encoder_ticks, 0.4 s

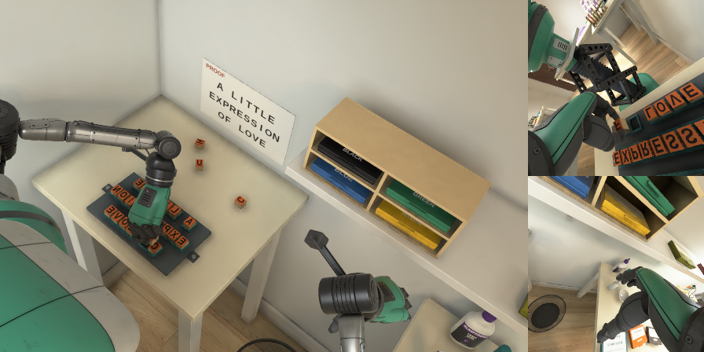R joints 82 30 -64 102 -132 95 -120, 544 -54 273, 0 0 -100, 100 0 0, 96, tips 15 -12 123, 21 106 124, 4 106 125, -13 107 122, -28 104 102. L joints 18 82 -31 103 113 -92 -138, 309 359 66, 12 -19 -97, 84 54 0, 10, tips 16 -29 124, 16 -63 125, 7 -45 63, -10 -42 56, -22 -42 51. Torso joints 280. Base. Camera 132 -235 1060, 39 50 -77, 87 -47 13
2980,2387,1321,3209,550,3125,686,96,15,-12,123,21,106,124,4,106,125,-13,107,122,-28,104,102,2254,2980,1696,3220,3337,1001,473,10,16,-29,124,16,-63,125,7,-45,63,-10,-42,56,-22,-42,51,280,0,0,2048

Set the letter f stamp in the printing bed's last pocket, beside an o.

2980,2387,1321,3209,550,3125,686,96,15,-12,123,21,106,124,4,106,125,-13,107,122,-28,104,102,2270,2956,1688,3211,3282,932,410,0,16,-42,120,17,-51,121,7,-45,63,-11,-43,56,-21,-41,51,280,0,0,2048
